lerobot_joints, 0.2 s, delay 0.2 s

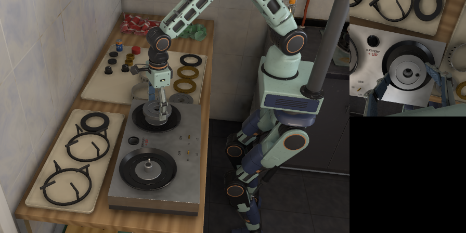R joints -25 36 7 96 -5 48 3, 487 258 934, 0 0 -100, 51 -86 0, 106. Torso joints 376. Base. Camera 302 1352 1785, 8 -78 -62, -99 -14 5
{"j1.pos": -24.5, "j2.pos": 36.3, "j3.pos": 6.6, "j4.pos": 95.6, "j5.pos": -5.0, "j6.pos": 48.2, "j7.pos": 2.7, "grip.pos": 77, "t1.pos": 376.4, "forward.pos": 0.0, "left.pos": 0.0, "turn_left.pos": 0.0}

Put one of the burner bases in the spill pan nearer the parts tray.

{"j1.pos": -24.5, "j2.pos": 37.1, "j3.pos": 6.5, "j4.pos": 95.6, "j5.pos": -5.1, "j6.pos": 47.5, "j7.pos": 2.6, "grip.pos": 71, "t1.pos": 376.5, "forward.pos": -0.1, "left.pos": 0.0, "turn_left.pos": 0.0}
